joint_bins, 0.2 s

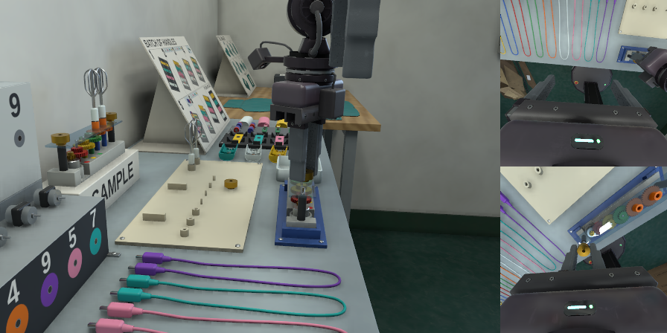R joints 107 15 -128 111 -53 4 -146, 389 -58 903, 0 0 -100, -53 -85 0, 24. L joints 154 18 -147 132 -33 29 -172, 366 131 1063, 0 0 -100, 0 -100 0, 110. Torso joints 785. Base. Camera 416 529 1082, 8 -95 -29, -100 -9 2

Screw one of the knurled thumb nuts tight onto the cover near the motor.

124 127 126 125 130 125 126 47 128 128 128 128 128 128 128 255 128 128 128 128
